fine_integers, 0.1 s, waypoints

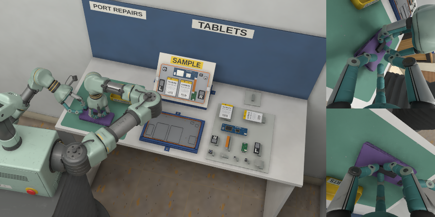R 431 -162 31, 1 2 -100, 12 99 2, 13, tips 0 -12 146, 13 8 146, -14 8 146. L 435 -81 60, -16 -78 -60, -12 -59 80, 19, tips 0 18 146, 15 -9 146, -15 -9 146. Base. Camera -597 -644 1499, 60 10 -79, 17 -99 0
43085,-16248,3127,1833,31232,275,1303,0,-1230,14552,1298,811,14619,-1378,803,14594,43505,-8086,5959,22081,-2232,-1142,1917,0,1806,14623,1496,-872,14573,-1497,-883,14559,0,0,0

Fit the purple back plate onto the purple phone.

43099,-16238,2924,1838,31227,280,88,0,-493,14187,-200,256,13888,-77,100,13876,43848,-10056,4959,22086,-2234,-1121,1971,0,1906,14623,1696,-972,14673,-1697,-983,14659,-6,-11,0
